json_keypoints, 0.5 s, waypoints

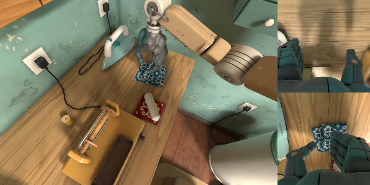R 582 -535 74, -1 0 -100, -100 -2 1, 50, tips 0 -39 180, 43 36 184, 14 36 184, -14 36 184, -43 36 184. L 661 242 78, 2 0 -100, -1 -100 0, 156, tips 0 97 180, 43 -93 183, 14 -93 183, -14 -93 183, -43 -93 183. Camera 443 -73 558, 17 -48 -86, -89 -44 7
{"right": {"points": [583.5, -535.8, 193.9, 617.2, -534.6, 73.6, 547.6, -535.9, 74.2], "thumb": [0.0, -39.2, 180.2], "index": [42.7, 36.1, 183.5], "middle": [14.2, 36.1, 183.5], "ring": [-14.2, 36.1, 183.5], "little": [-42.7, 36.1, 183.5]}, "left": {"points": [658.7, 242.0, 197.5, 660.9, 153.6, 77.6, 661.8, 330.0, 77.4], "thumb": [0.0, 96.6, 180.2], "index": [42.7, -93.4, 183.4], "middle": [14.2, -93.4, 183.4], "ring": [-14.2, -93.4, 183.4], "little": [-42.7, -93.4, 183.4]}}

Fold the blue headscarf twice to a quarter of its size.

{"right": {"points": [587.6, -535.6, 170.0, 607.4, -534.3, 48.5, 552.3, -535.6, 52.0], "thumb": [0.0, -30.9, 179.0], "index": [42.7, 32.2, 183.2], "middle": [14.2, 32.2, 183.2], "ring": [-14.2, 32.2, 183.2], "little": [-42.7, 32.2, 183.2]}, "left": {"points": [659.6, 241.7, 197.8, 661.3, 153.5, 77.8, 661.7, 329.9, 77.7]}}
